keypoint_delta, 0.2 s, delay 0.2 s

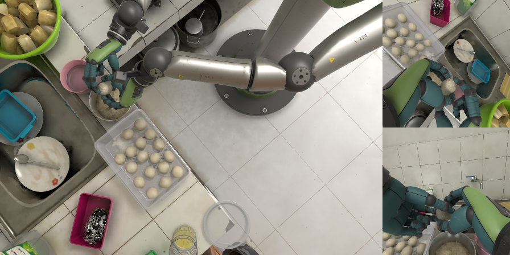R -249 848 221, -1 51 -86, -79 -53 -31, 33, tips 15 24 125, 24 72 126, 6 71 126, -10 40 65, -21 39 59. L -245 846 216, -80 50 34, 2 -55 84, 38, tips 15 -20 124, 24 -73 125, 6 -74 125, -10 -40 67, -21 -39 59. Camera 1045, 0 99 12, 100 0 0

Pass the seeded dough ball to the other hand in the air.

R500500500497498499504503502t500502500i500498500m500498500r500500500l500500500 L500500500500502496500497504t500499500i500502500m500504500r500500499l500500499
